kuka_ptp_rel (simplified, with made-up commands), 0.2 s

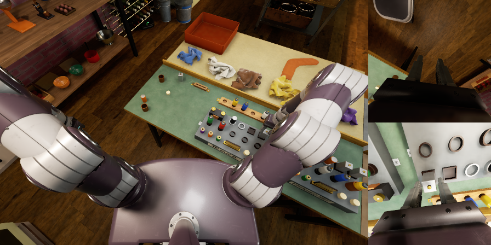R joints 42 35 35 89 1 19 -13, 347 -441 116, 1 0 -100, 49 87 0, 41. L joints 52 11 37 103 0 29 -52, 265 451 228, 0 0 -100, 0 100 0, 34. Torso joints 809. Base. Head 0 62. Camera 7 -1 866, 47 0 -88, 0 -100 0

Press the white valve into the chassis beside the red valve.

R: PTP_REL {A1 0.01, A2 -3.66, A3 -0.99, A4 2.09, A5 -0.06, A6 2.58, A7 0.05}
L: PTP_REL {A1 -0.04, A2 -0.01, A3 0.00, A4 0.01, A5 -0.03, A6 0.00, A7 0.06}
